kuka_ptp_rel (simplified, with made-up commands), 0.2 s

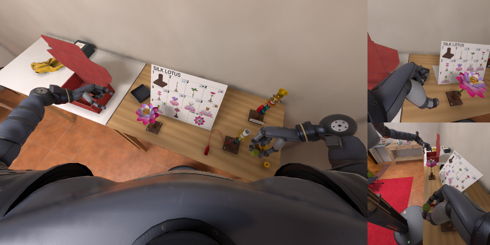R joints -34 40 29 126 98 -94 -23, 216 -271 304, -50 38 -77, 65 76 -5, 9, tips 15 30 124, 15 65 126, 7 44 69, -10 41 61, -21 40 55. L joints 11 59 -19 73 120 -58 -27, 486 381 236, -15 -69 -71, -98 22 0, 46, tips 15 -5 124, 15 -88 125, 6 -44 74, -10 -40 66, -21 -39 59. Torso joints 917. Base. Head 0 66. Camera 109 0 805, 41 0 -91, 0 -100 0

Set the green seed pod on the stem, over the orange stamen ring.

R: PTP_REL {A1 6.89, A2 2.20, A3 -7.90, A4 2.71, A5 -1.93, A6 2.96, A7 9.04}
R: GRIP(0.0)
L: GRIP(46.0)
